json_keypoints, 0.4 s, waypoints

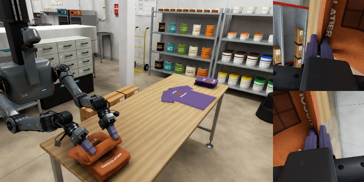R 840 -64 125, 79 17 -59, 60 0 80, 7. L 840 80 124, 79 -18 -59, -60 0 -80, 8. Base. Camera 1424 -445 730, -59 70 -40, 75 66 2
{"right": {"points": [745.3, -85.1, 195.6, 831.8, -64.2, 114.0, 848.3, -64.2, 136.0]}, "left": {"points": [745.5, 101.4, 195.0, 831.5, 80.0, 112.8, 848.6, 80.0, 135.6]}, "base": [0.0, 0.0, 0.000]}

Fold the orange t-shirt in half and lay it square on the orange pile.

{"right": {"points": [766.5, -84.8, 179.5, 854.5, -64.0, 99.6, 869.4, -64.0, 119.9]}, "left": {"points": [766.7, 100.6, 179.5, 854.1, 79.7, 98.7, 870.6, 79.6, 121.5]}, "base": [-0.1, 0.2, 0.000]}
